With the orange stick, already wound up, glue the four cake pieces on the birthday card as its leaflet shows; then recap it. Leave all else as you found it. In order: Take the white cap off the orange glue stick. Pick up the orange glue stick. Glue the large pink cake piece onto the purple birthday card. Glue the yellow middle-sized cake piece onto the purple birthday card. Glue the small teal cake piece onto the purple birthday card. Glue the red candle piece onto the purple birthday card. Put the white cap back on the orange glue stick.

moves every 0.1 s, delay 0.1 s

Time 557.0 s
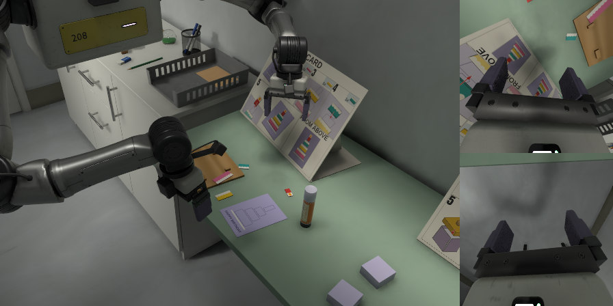C538 R478666417513599507570495429094e393631395 L540663501498598479405505530094e531617591

hold
R500498500 L500498500
R500491500e500491500 L500491500e500491500
R500483500e500482500 L500483500e500483500
R501477499e500478500 L501477500e500478500
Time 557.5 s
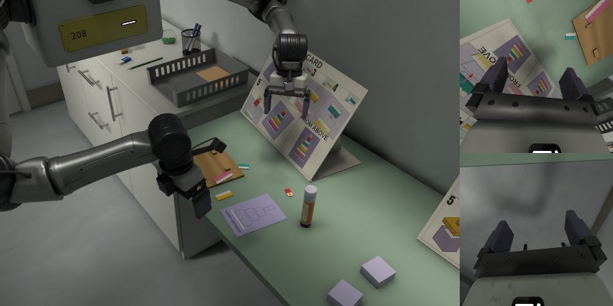C538 R478662417513599507570495429094e393627395 L540659501498598479405505530094e531613592

R500474500e501477499 L500474500e502477500
R500476500e500478499 L500476500e501478500
R500480500e500480500 L500480500e500479500
R500480500e500480500 L500480500e500480500
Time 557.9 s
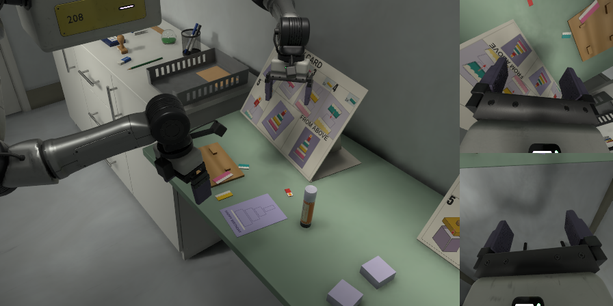C538 R478653417513599507570495429094e394620394 L541650501498598479405505529094e531605592

R500480500e500480500 L500480500e500480500
R500482500e499481501 L500482500e499481500
R500487500e499483502 L500487500e498483500
Re499490501
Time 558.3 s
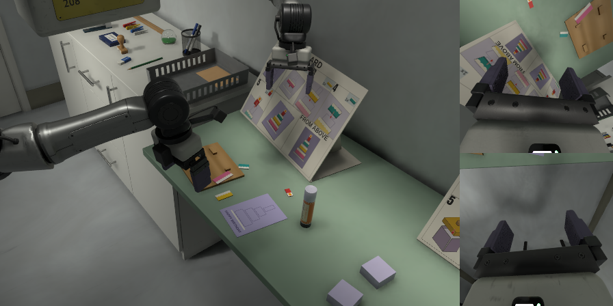C538 R478644417513599507570495429094e394611395 L540641501498598479405505530094e531597592

hold
hold
hold
hold
B501500501
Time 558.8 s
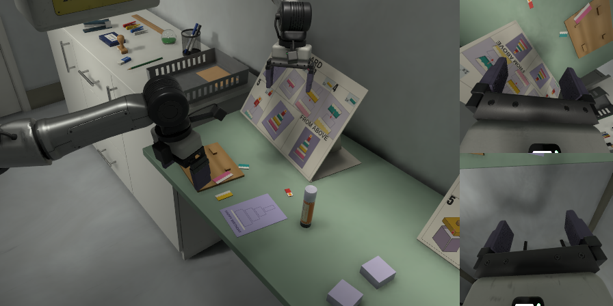C538 R478644417513599507570495429094e393609395 L541641501498598479405505529094e531594591

B508500509
B521500524
B535500539
B545499549
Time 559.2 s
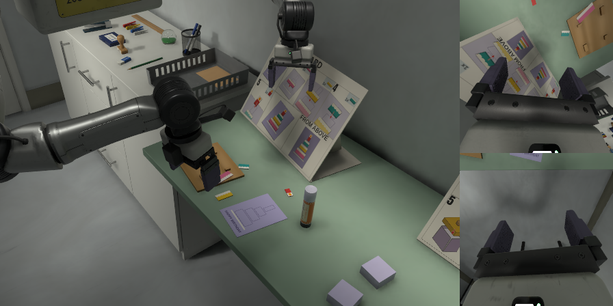C538 R489644415513599508575495434094e406609387 L545641503500598479403505523094e530594592

B548498552
B545496548
B536495538
B521496523
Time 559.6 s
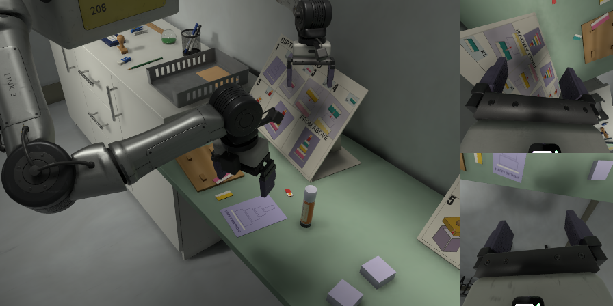C538 R513644409512599509583495445094e434609370 L556641504503598479401505509094e527594591

hold
B500501501
B500501501
B502499502
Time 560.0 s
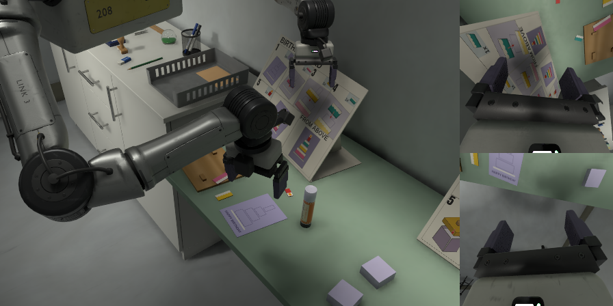C538 R515644410511599510584496446094e437609369 L557641505503598479400505507094e527594591

R500499498 B504499503
B505499505
B506498507
B507499507
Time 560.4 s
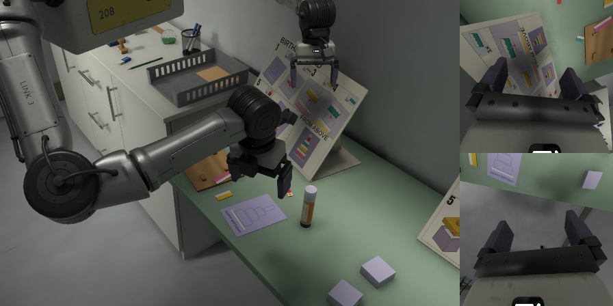C538 R517644409512599510585495447094e439609368 L558641505503598479400505506094e527594591

B507499507
B507498508
B508498509
B509498510
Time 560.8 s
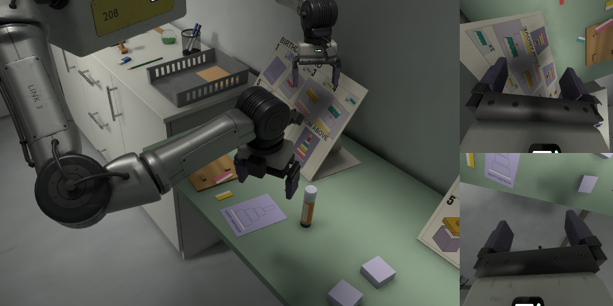C538 R520644409511599510586495449094e444609365 L559641505504598479400505504094e526594591

B510497510
B510497510
B510498510
B510497511
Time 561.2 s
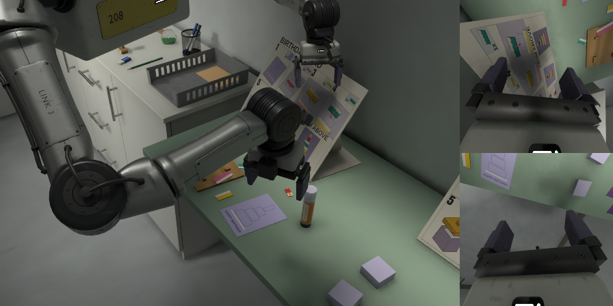C538 R525644408511599510588495452094e450609362 L561641505504598479400505501094e525594590

B510497511
B510497511
B509497511
B509497510
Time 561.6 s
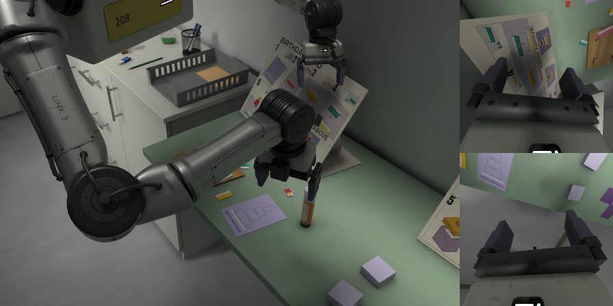C538 R531644407510599511589495456094e458609358 L563641506505598479400505497094e524594589

B509497510
B509497510
B509497509
B508497508
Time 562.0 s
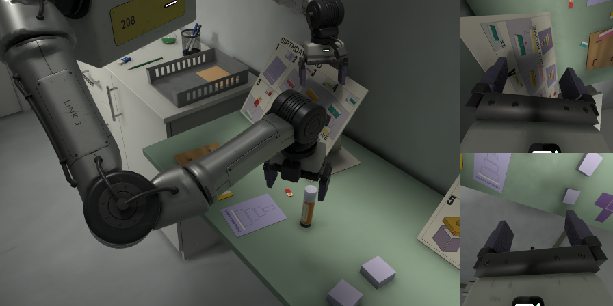C538 R535644406510599511591495458094e462609356 L564641506506598479400505494094e523594588

B507497508
B506498507
B506498506
B505498505
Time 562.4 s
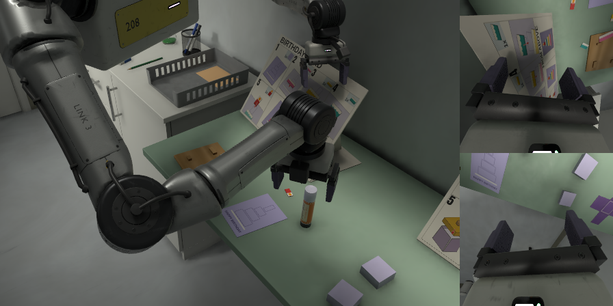C538 R538644406510599511592495460094e467609354 L565641506506598480400505492094e522594587

B504499504
B503499503
B502499502
hold
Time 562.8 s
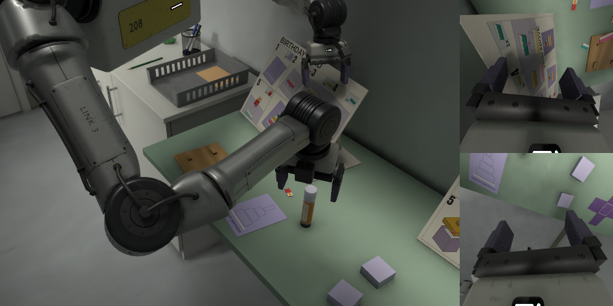C538 R540644406510599511592495461094e470609352 L566641506507598480401505491094e522594587

B500500501
hold
B501500501
hold
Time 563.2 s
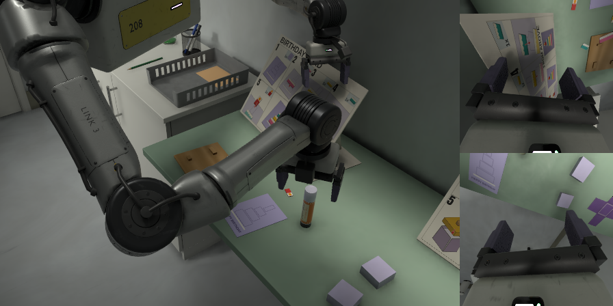C538 R540644406510599511592495461094e471609352 L565641507507598480401505490094e522594587

B501499501
B502499502
B502499503
B502499503
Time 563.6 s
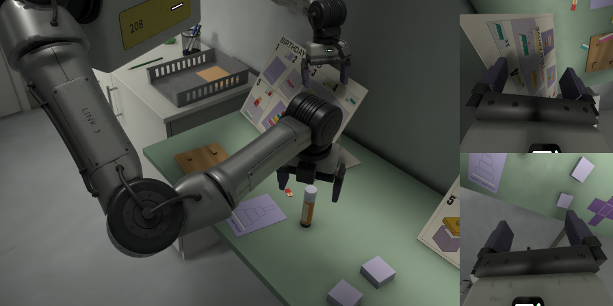C538 R541644405510599511592495462094e471609352 L566641506507598480401505490094e522594587

B503499503
B503499503
B503499503
B503498503
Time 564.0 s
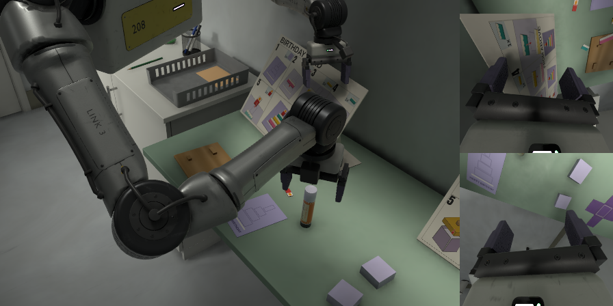C538 R542644405510599511593495463094e473609351 L566641507507598480401505489094e521594586

B504498504
B504499505
B504498505
B504498504
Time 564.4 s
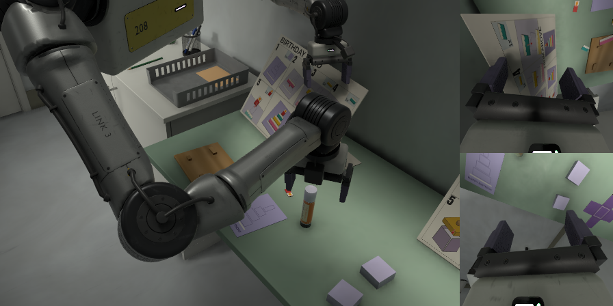C538 R544644405510599512593495464094e475609350 L567641507507598480401505488094e521594586

B504498504
B504498505
B505498506
B505498506
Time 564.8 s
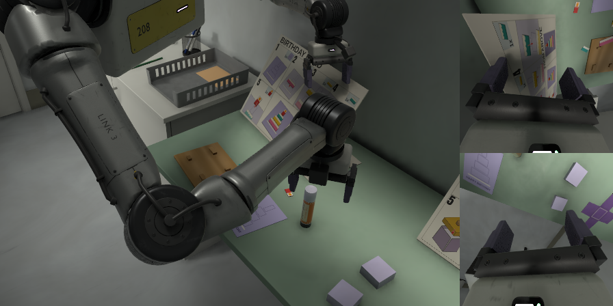C538 R546644405509599512594495465094e478609349 L567641507507598480401505487094e520594585

B505498505
B505498505
B505498505
B505498506
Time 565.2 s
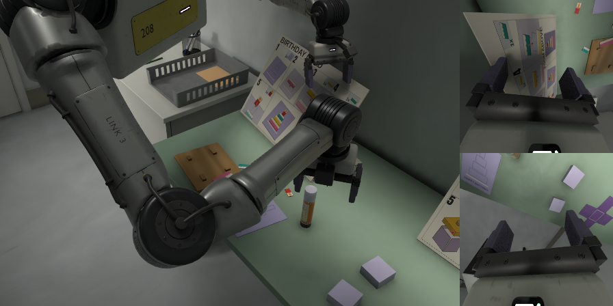C538 R548644404509599512594495467094e481609347 L568641507508598480401505485094e520594584

B505497506
B505497505
B505498505
B504498505
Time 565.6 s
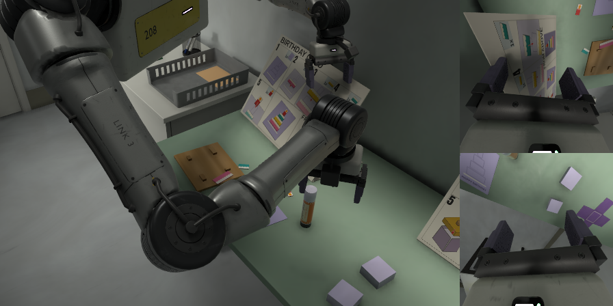C538 R551644404509599512595495468094e485609346 L568641506508598480402505483094e519594583

B504498506
B505498505
B505498505
B504498505
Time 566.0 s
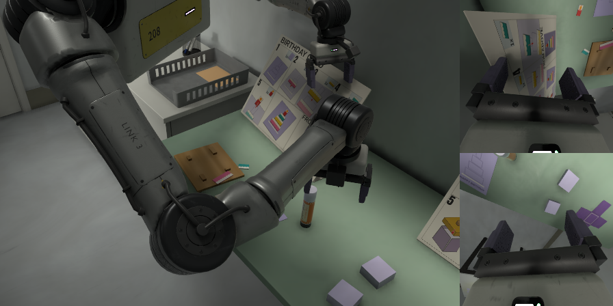C538 R553644404509599512595495470094e488609345 L569641507509598480402505482094e518594583

B503498505
B503498504
L500500500 B504498504
B504498504
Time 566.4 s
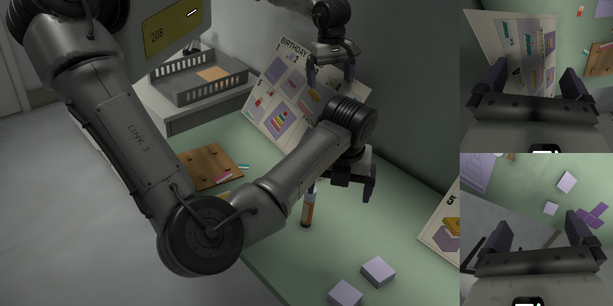C538 R555644404509599512596495471094e491609343 L569641507509598481402505480094e517594582

B503498503
B503499503
B502499503
B502498503
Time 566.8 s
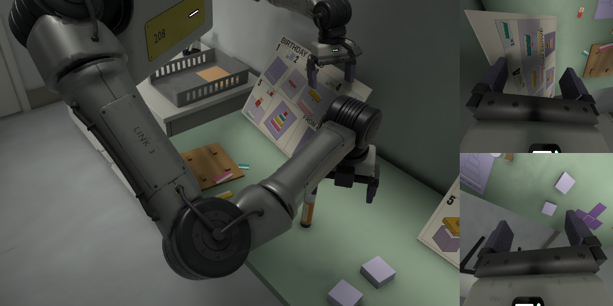C538 R556644404508599512596495472094e493609343 L570641507509598481402505479094e517594581

hold
B502500502
hold
B501499501
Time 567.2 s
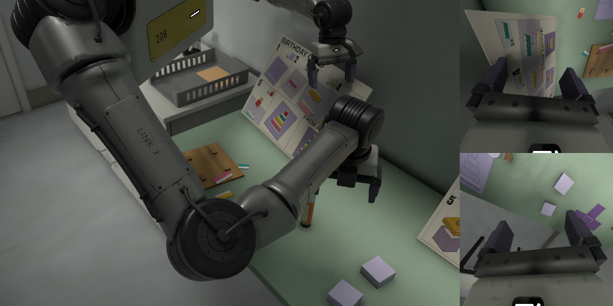C538 R557644404508599512596495473094e494609342 L570641507509598481402505478094e517594581

hold
hold
B500500501
B501499502
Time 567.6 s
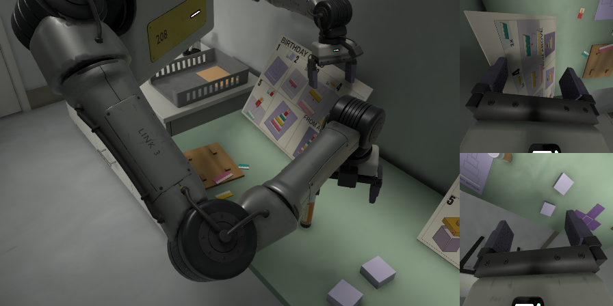C538 R557644404508599512596495473094e494609342 L570641507509598481402505478094e517594581

B502499503
B504498504
B505497505
B505497506
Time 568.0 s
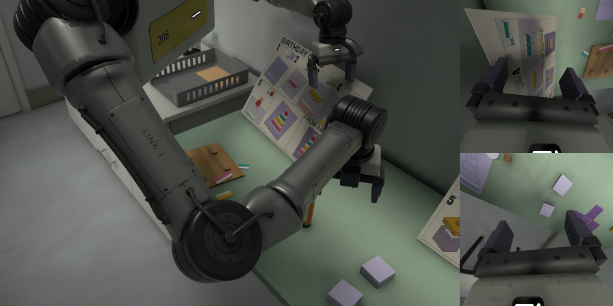C538 R559644404508599513596495474094e496609341 L570641507509598481403505477094e516594581

B506497507
B507496508
B507495509
B508495509
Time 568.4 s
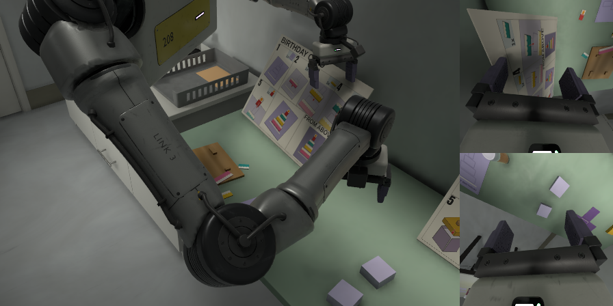C538 R562644403508599513597495476094e500609340 L571641507510598481403505475094e515594579

B509496510
B509495510
B508494510
B508494511
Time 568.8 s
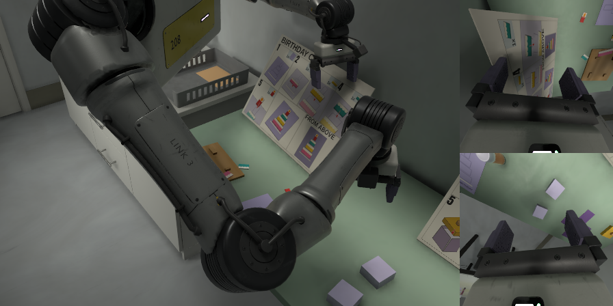C538 R566644403507599513598495479094e507609337 L572641506510598481404505472094e513594577

B509495511
B509495510
B507495509
B507495509
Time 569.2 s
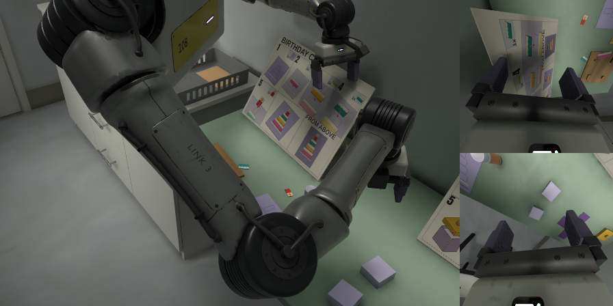C538 R570644403507599513598495482094e512609335 L572641507511598482405505469094e512594575

B507495509
B506496508
B505497506
B504497505
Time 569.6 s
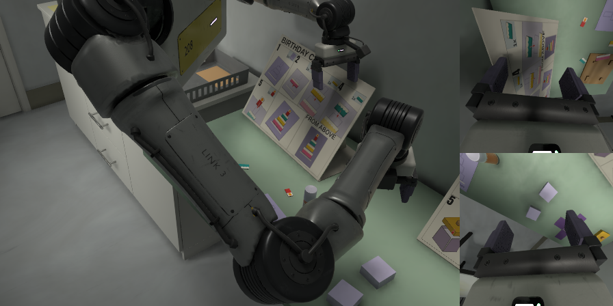C538 R573644402507599513599495485094e518609334 L573641506511598482406505467094e511594574

B503497504
B502498503
hold
B503499503
